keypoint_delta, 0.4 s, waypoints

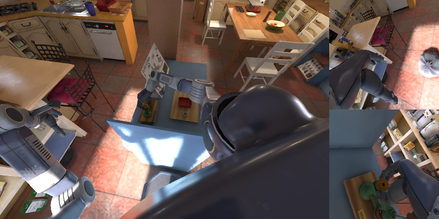R -131 669 486, 0 100 0, -85 0 -52, 30, tips 16 24 124, 24 68 125, 7 70 125, -10 42 56, -22 42 51. L -452 454 234, 0 100 0, 58 0 -81, 96, tips 15 12 123, 21 -106 124, 4 -106 125, -13 -107 122, -28 -104 102. Base. Head -36 56. Camera 1663, 0 83 56, 100 0 0

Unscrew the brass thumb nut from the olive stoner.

R500501501519499471484500528t500496500i500505500m500504500r500499500l501499501 L500500500501500501501499501 E500500
